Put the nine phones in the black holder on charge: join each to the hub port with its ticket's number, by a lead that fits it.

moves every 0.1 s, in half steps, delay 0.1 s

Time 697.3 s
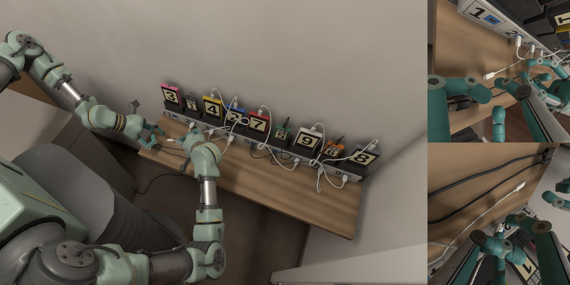C561 R464713373462569562457427554030t500528602i518510646m482511646e487680268 L436711378572569512564428527010t500500647i516490608m483490609e349626402

R472498511492450493500 L476508492517514516500e504496500
R472498511491450491500 L486504494511508508500e504498500
R472498511491450491500 Le503498501
R474500510491450491500 L496498497
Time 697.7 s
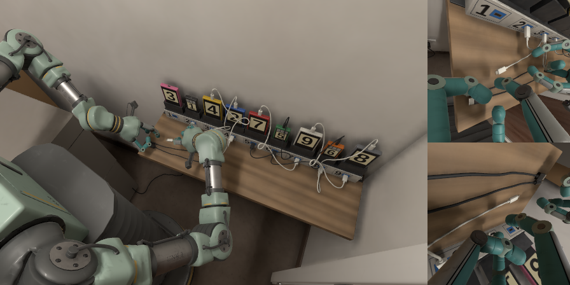C561 R460713375449573546440432543030t500528602i518510646m482511646e490674279 L432713377567573514572432515010t500500647i516490608m483490609e349626402

R471500509492450493500
R471500509492450493500
R472498511492450493500
R472498511491452491500
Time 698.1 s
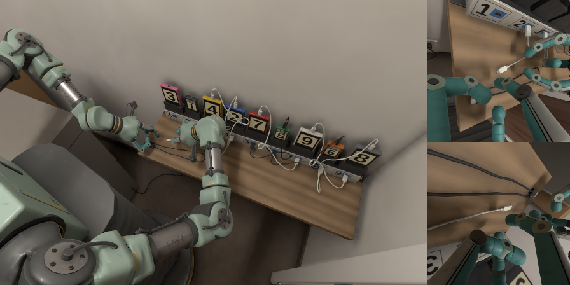C561 R455714376442577527428436527030t500528602i518510646m482511646e489668291 L432713377567573514572432515010t500500647i516490608m483490609e349626402

R474498510492454493500
R478498506493464495500
R484498503496474495500
R491498500
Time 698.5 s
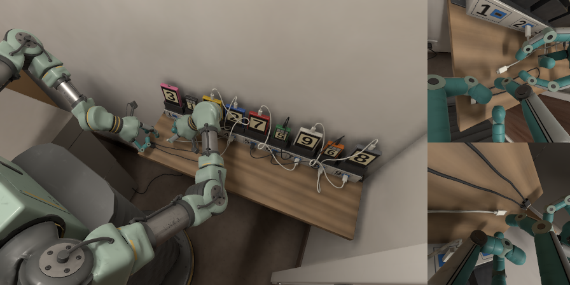C561 R451714378441580510421440511030t500528602i518510646m482511646e485663302 L432713377567573514572432515010t500500647i516490608m483490609e349626402

R497496499499492498500
hold
hold
hold
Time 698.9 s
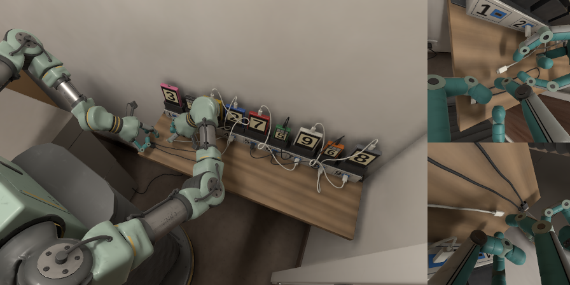C561 R450714378441581506420441508030t500528602i518510646m482511646e485662304 L432713377567573514572432515010t500500647i516490608m483490609e349626402

hold
R498504496 L504500498e504506498
R498510496500502500500 L510504497500502500500e501512497
R499520494 L518512500500504500500e506520495
R499526494500504500500 L525518501500506500500e515520495
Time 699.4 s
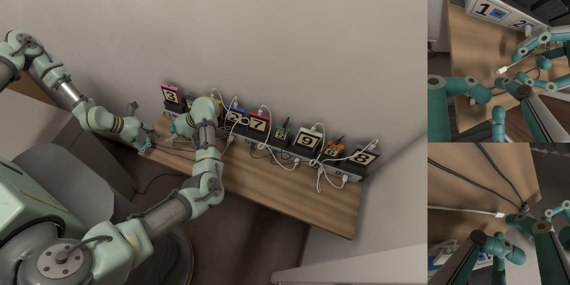C561 R450716378441581506420441508030t500528602i518510646m482511646e484663304 L433714378567573513572432515010t500500647i516490608m483490609e349627402

R499526494 L530522501501508502500e526518494
R499522494 L530524501e530516494
R500514496 L522522500502506499500e524514495
R498510496 L513520500e515514495
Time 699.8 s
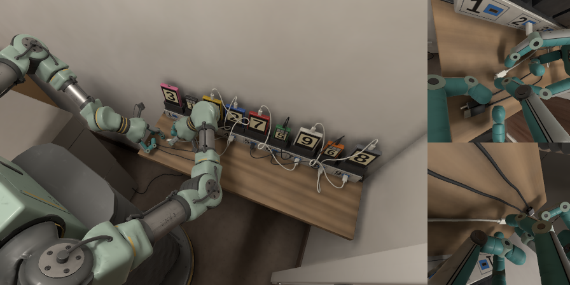C561 R450720377441581507420441509030t500528602i518510646m482511646e483665303 L438718378567574511573432512010t500500647i516490608m483490609e353630401

R499504498 L504516498e507512497
L497510499e501510497
L495508498e499508498
Le497504499
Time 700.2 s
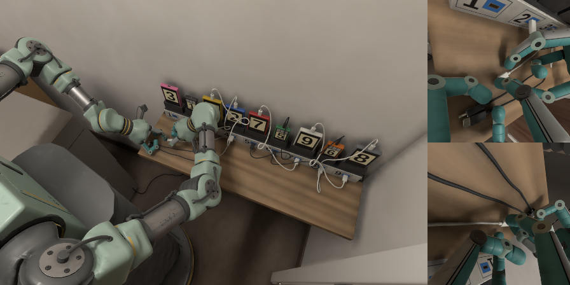C561 R450721378441581507420441509030t500528602i518510646m482511646e482665303 L438720378568573510572432511010t500500647i516490608m483490609e353632400

L496504500
L497502499t500499500
hold
hold
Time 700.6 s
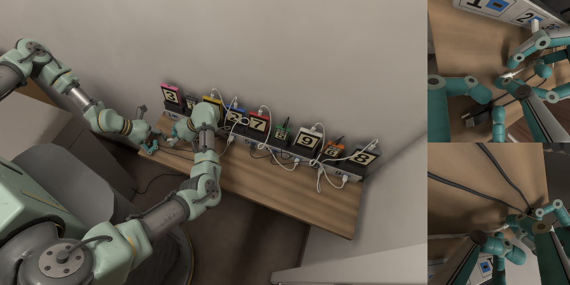C561 R450721378441581507420441509030t500528602i518510646m482511646e482665303 L438721378568573510572432511010t500500647i516490608m483490609e352632400

hold
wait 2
Ri494497501m506497501
Ri488493494m512493494
Ri488493494m512493494
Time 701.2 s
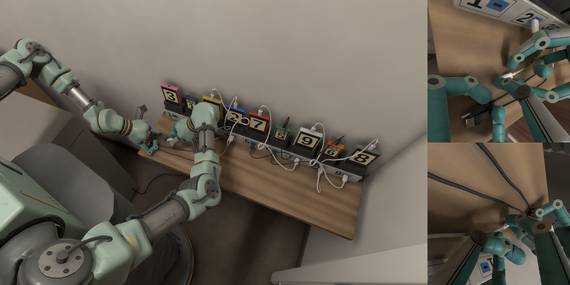C561 R450721378441581507420441509027t500528602i516509647m484509647e482665303 L438721378568573510572432511010t500500647i516490608m483490609e352632400

Ri488493493m512493493
Ri489494492m511494492
Ri488495492m512495492
Ri489497493m511497493
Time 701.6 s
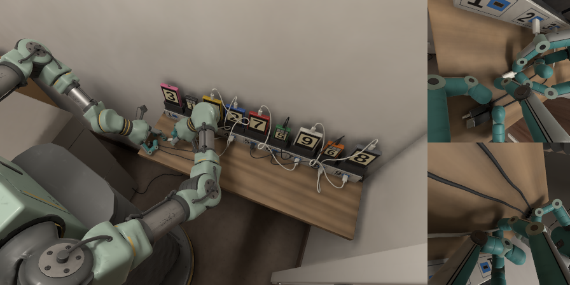C561 R450721378441581507420441509013t500528602i507501641m493501641e482665303 L438721378568573510572432511010t500500647i516490608m483490609e352633400

Ri490499495m510499495
Ri490500495
Rt500500499
Rt500500497
hold
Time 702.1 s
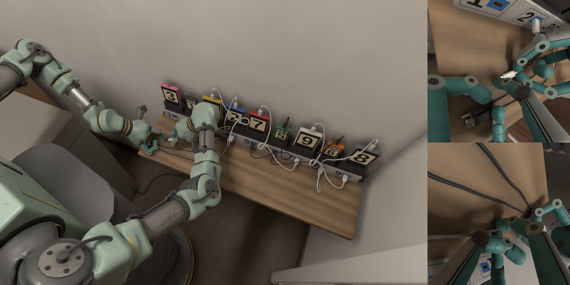C561 R450721378441581507420441509012t500528600i507501641m493501641e482665303 L438721378568573510572432511010t500500647i516490608m483490609e352633400

hold
L496494497
L494490496
L487482495
R498494496 L480472494
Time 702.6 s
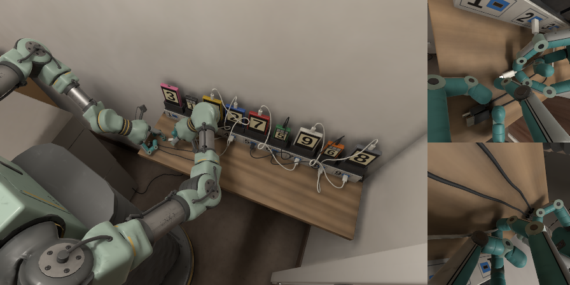C561 R450721378441581507420441509012t500528599i507501641m493501641e482665303 L437720378568573510572432511010t500500647i516490608m483490609e352632400

R498488496 L468458493e459480507
R500482496 L461446492e450476506
R501476497 L461448492e450474506
R501470497 L470456492e465474506
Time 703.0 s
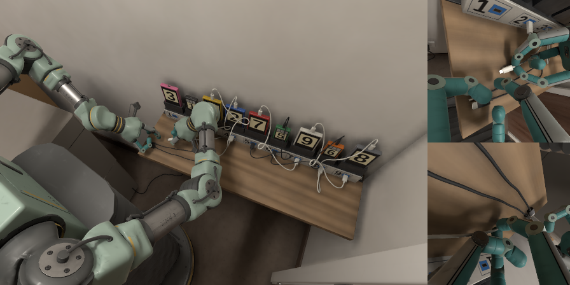C561 R450719377442581507420441509012t500528599i507501641m493501641e483664303 L431713377568573511572432511010t500500647i516490608m483490609e344628401

R499468498 L481472493e484482503
R501468497 Le490490503
R501474497
R501480497
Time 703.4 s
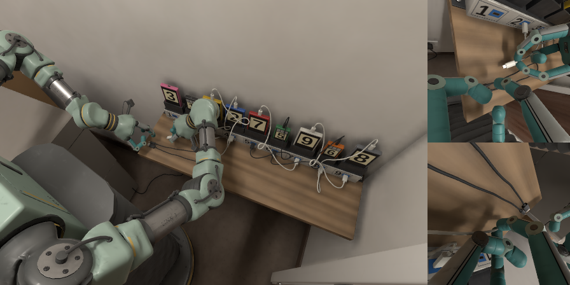C561 R450715378442581507420441509012t500528599i507501641m493501641e485663303 L429710377568573510572432511010t500500647i516490608m483490609e341626402

hold
hold
hold
hold
R498488486 L499494503504500500500
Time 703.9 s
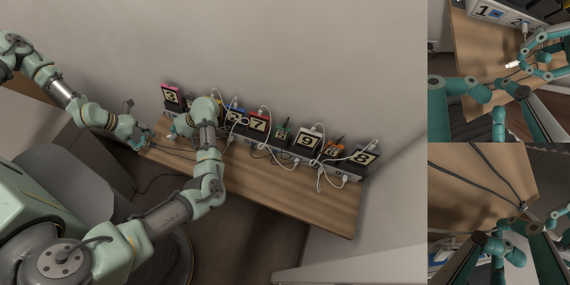C561 R450714378441581507420441509012t500528599i507501641m493501641e485662303 L429710377568573510572432511010t500500647i516490608m483490609e341626402

R494476474 L500490509511498499500
R490456452 L498482519521496499500
R486438438501498497500 L498476528531496496500
R484428439504494494500 L497470535539494494500
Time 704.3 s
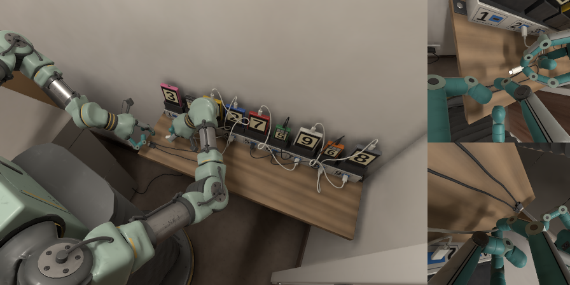C561 R449710373442581507420441509012t500528599i507501641m493501641e490663297 L429709379568572516572431507010t500500647i516490608m483490609e341626402

R485428451506486488500 L497468539546494493500
R490434480511480481500e519470511 L497466544548492494500
R491442504513472476500 L496466546548492494500
R494448525515470471500 L496466546548492493500
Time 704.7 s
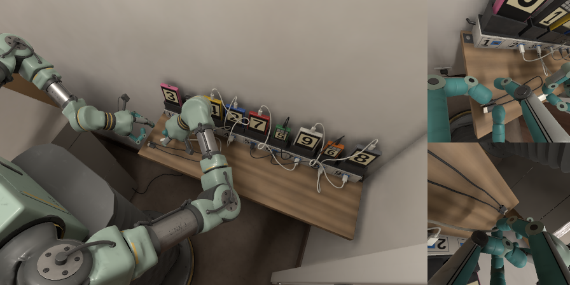C561 R448699367447585506415447501012t500528599i507501641m493501641e495659296 L428704387569563535570429492010t500500647i516490608m483490609e340629401

R495452531516466468500 L496468546548492493500
R497452535517466467500 L496468546549492492500
R497452535517466467500 L496466546550492494500
R497452535517466467500 L498466546550492494500
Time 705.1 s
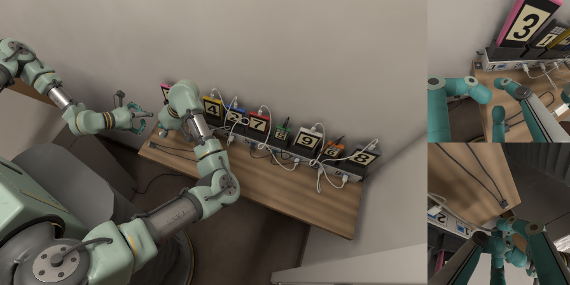C561 R447692372462592506409463481012t500528599i507501641m493501641e494651305 L428699395569549553568430476010t500500647i516490608m483490609e339634399

R497452535517466467500 L498466546548492494500
R497454535519466466500 L496468546548492494500
R497454535519466466500 L496468546548494493500
R496454533517468467500 L497468544546494493500
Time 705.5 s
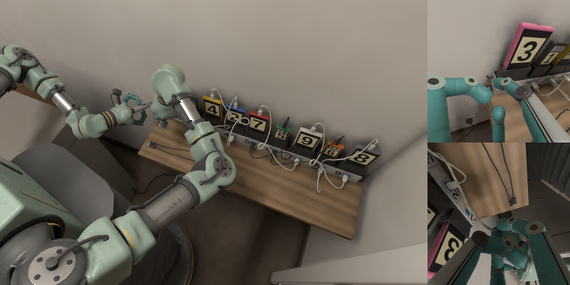C561 R447685378478597510410483460012t500528599i507501641m493501641e491644313 L427693404568530567567437461010t500500647i516490608m483490609e339638398

R496452533517468467500 L497470539544494494500e512514497
R498452532517466467500 L499476530535494494500
R498454532518466469500 L499482521525496497500
R498454532518466469500e474480528 L499488512514498498500
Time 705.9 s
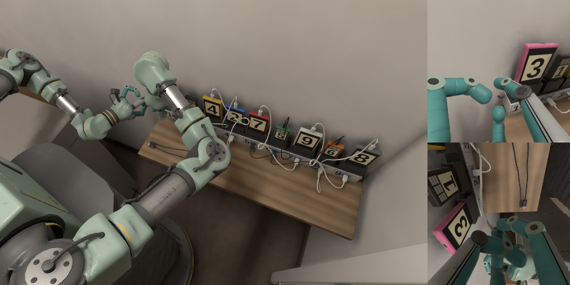C561 R447678384494598517418504443012t500528599i507501641m493501641e488638319 L427689411566512574566445449010t500500647i516490608m483490609e340640397

R498454532520466468500 L500492504
R498454532519468466500
R498454532519468466500
R498454532517468467500
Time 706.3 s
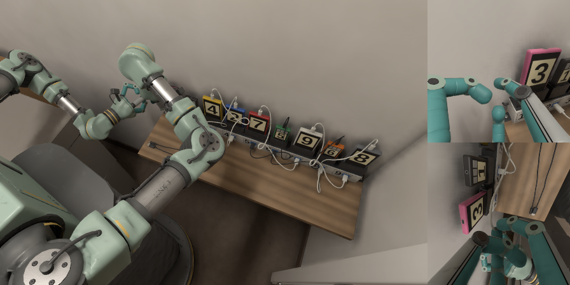C561 R447671391507596527432524431012t500528599i507501641m493501641e484634322 L426687412566508575566447447010t500500647i516490608m483490609e340640397

R498454532517466467500
R498456532517466467500
R500458533517468467500
R502470537516472472500
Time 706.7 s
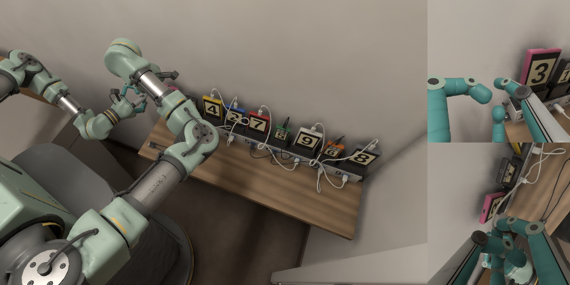C561 R447664397518591538452542423012t500528599i507501641m493501641e481632325 L426688412566508575566447447010t500500647i516490608m483490609e340640397

R506482539514476478500
R509498538510484484500
R510506531506490490500e482520504
R509506518
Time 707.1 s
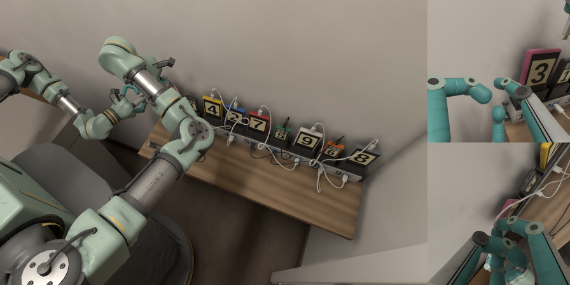C561 R448661404524585547468552421012t500528599i507501641m493501641e479633326 L426688412566508575566447447010t500500647i516490608m483490609e340640397

hold
hold
hold
hold
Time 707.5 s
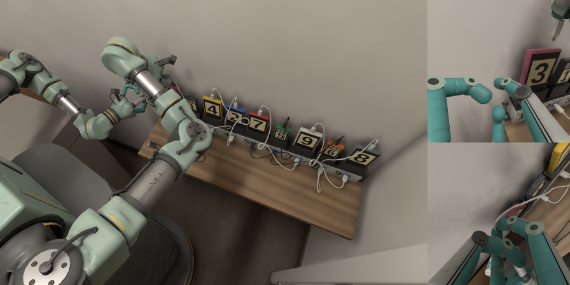C561 R449662406524584548470553421012t500528599i507501641m493501641e478634326 L426687412566508575566447447010t500500647i516490608m483490609e340640397

R504500503498500501500 L508496494503498501500
R507502510495500503500 L519494489505494502500
R508506516493498503500 L538488477508490503500
R509510518491498504500 L554484469511484504500
R508510512 L569482462513480505500
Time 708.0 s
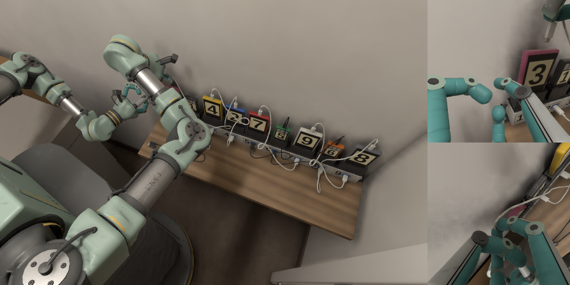C561 R450663408523586546469551419012t500528599i507501641m493501641e477633327 L430687410563507577568449448010t500500647i516490608m483490609e345644396

R504508505 L576480459514478506500
L572480461514480506500
L564482467514482506500
L548486479511486504500
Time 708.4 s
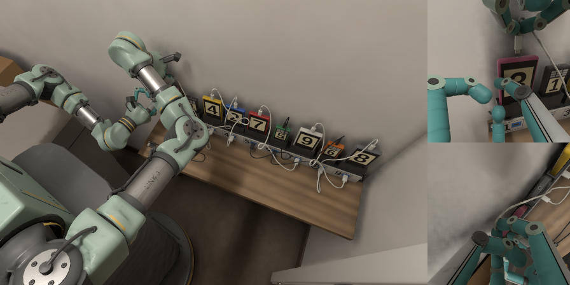C561 R451665409522587544469549418012t500528599i507501641m493501641e476634328 L441684405554502584576455453010t500500647i516490608m483490609e358654390

L532490493
L520492504503496501500
L511496508e518486505
L508496507
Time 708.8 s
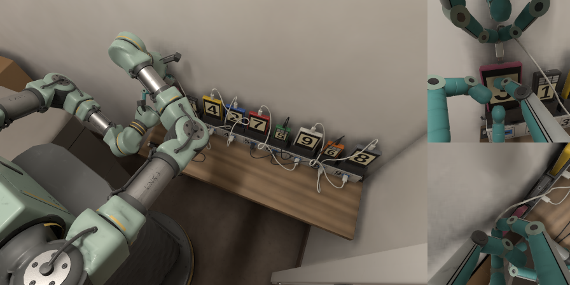C561 R451665409522587544469549418012t500528599i507501641m493501641e476634328 L447683404550500587579458455010t500500647i516490608m483490609e363655388

L505496506
Lt500501501
Lt500502501
Lt500503502
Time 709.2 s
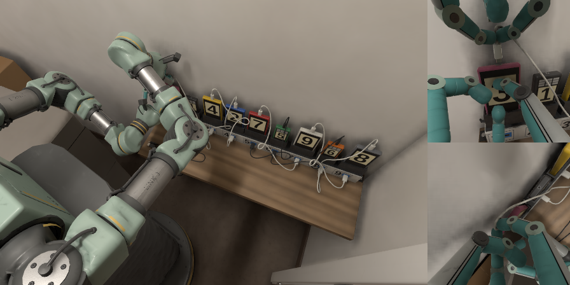C561 R451665409522587544469549418012t500528599i507501641m493501641e476634328 L447682404550500587579458455011t500497645i516490608m483490609e364654388

Lt500504502
Lt500505502
Lt500505503
Lt500505503
Lt500505503
Lt500506503
Lt500506504
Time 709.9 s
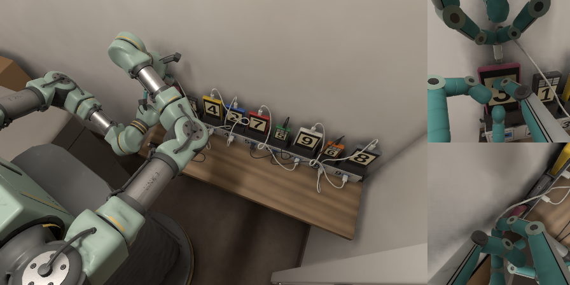C561 R451665409522587544469549418012t500528599i507501641m493501641e476634328 L447682404550500587579458455011t500498645i516490608m483490609e364654388

R499500498 Lt500506504
Lt500506504
R499502498 Lt500507504
R499502498
hold
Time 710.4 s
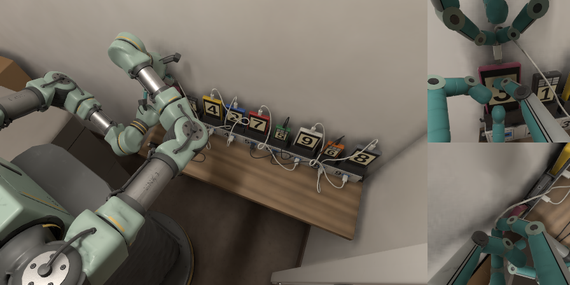C561 R450666409522587544469549418012t500528599i507501641m493501641e476634328 L447682404550500587579458455010t500499646i516490608m483490609e364654388

hold
Lt500507504
hold
hold
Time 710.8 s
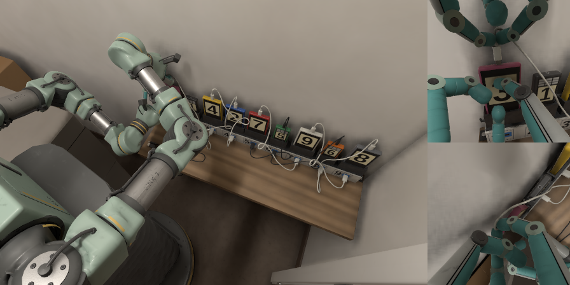C561 R450666409522587544469549418012t500528599i507501641m493501641e476634328 L447683404550500587579458455010t500499647i516490608m483490609e364654388

Lt500507504
hold
R502498499 Lt500507503
hold
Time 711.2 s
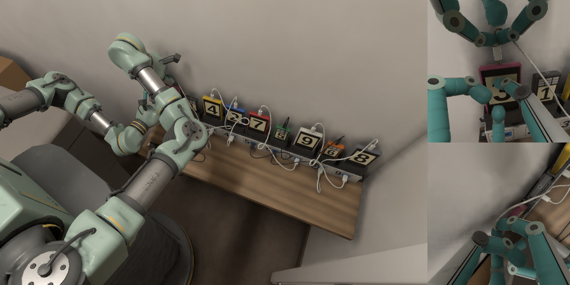C561 R450666409522587544469549418012t500528599i507501641m493501641e476634328 L447683404550500587579458455010t500500647i516490608m483490609e364654388

R504498498 Lt500507503
hold
Lt500507504
hold
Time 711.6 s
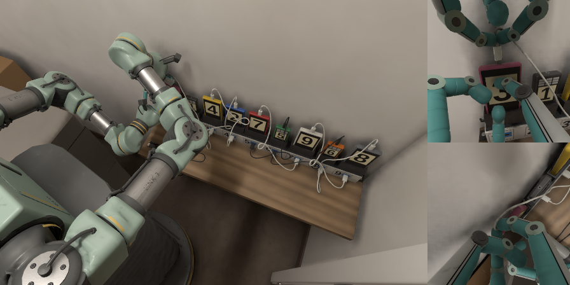C561 R451666409522587544469549418012t500528599i507501641m493501641e476634328 L447683404550500587579458455010t500500647i516490608m483490609e364654388

hold
hold
R503496496
hold
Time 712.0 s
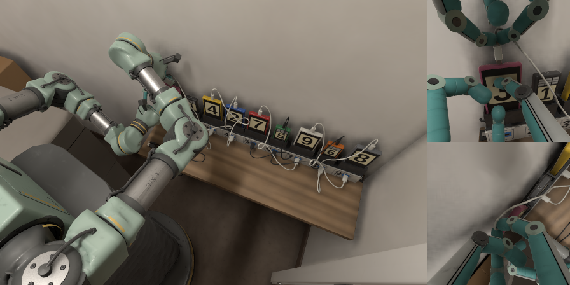C561 R451666409522587544469549418012t500528599i507501641m493501641e476634328 L447683404550500587579458455010t500501647i516490608m483490609e364654388

hold
Lt500506503
hold
R501498497
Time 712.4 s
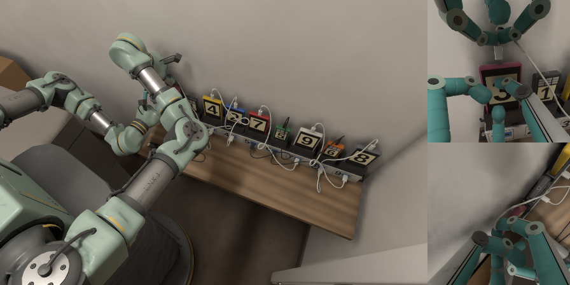C561 R451666409522587544469549418012t500528599i507501641m493501641e476634328 L447683404550500587579458455010t500501647i516490608m483490609e364654388

hold
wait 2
Lt500505503
R501500497
R501502497
